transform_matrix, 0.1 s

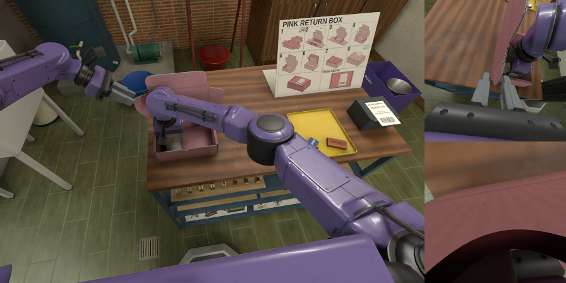R 560 75 839, 0 0 -100, 1 -100 0, 54. L 641 188 999, -5 -71 -71, -99 -2 10, 24. Base. Head -9 57. Camera 119 -10 1490, 53 -8 -84, -15 -99 0
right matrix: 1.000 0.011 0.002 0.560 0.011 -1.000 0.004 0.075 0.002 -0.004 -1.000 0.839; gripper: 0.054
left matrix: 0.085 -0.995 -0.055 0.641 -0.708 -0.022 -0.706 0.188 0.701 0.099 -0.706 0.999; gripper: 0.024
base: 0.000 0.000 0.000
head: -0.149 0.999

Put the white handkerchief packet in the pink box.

right matrix: 1.000 0.010 0.001 0.561 0.010 -1.000 0.004 0.076 0.001 -0.004 -1.000 0.839; gripper: 0.045
